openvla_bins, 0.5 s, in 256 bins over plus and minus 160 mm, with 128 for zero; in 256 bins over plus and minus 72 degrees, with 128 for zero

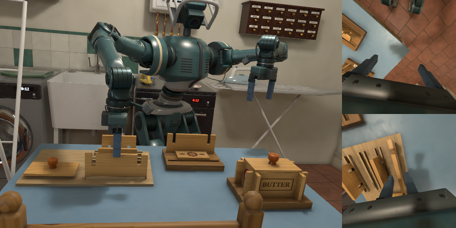R -156 105 799, -9 96 27, 14 28 -95, 29. L 355 -68 1103, -8 96 26, 82 -9 57, 110. Base. Camera 424, 8 -96 -26

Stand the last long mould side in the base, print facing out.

127 143 133 128 128 128 49 128 128 128 128 128 128 255 128 128 128
